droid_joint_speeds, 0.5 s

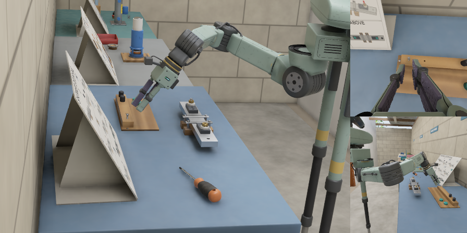R joints 43 101 -77 119 -105 77 62, 754 170 73, 56 18 -81, 30 -95 0, 18. Torso joints 582. Base. Camera 572 1896 681, 4 -94 -35, -100 -6 7

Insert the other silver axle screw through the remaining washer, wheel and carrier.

[-0.15, 0.04, -0.01, -0.31, 0.31, 0.15, -0.21, 0.85, 0.000, 0.000, 0.000, 0.000]
